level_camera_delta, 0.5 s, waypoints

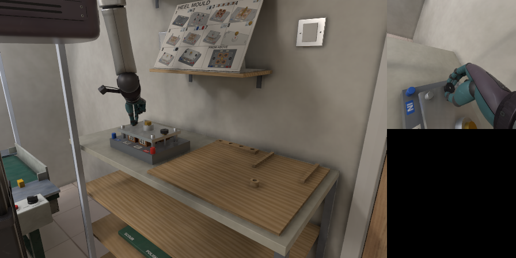R -261 275 1033, -3 98 18, -8 -18 98, 23, tips 15 27 124, 23 65 125, 5 66 125, -10 40 63, -21 39 56. Base. Camera 380, 0 29 96, 100 1 0

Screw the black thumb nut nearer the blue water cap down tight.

R499500500500589499485t502522493i499489497m500489496r500501495l500501496 B500500500
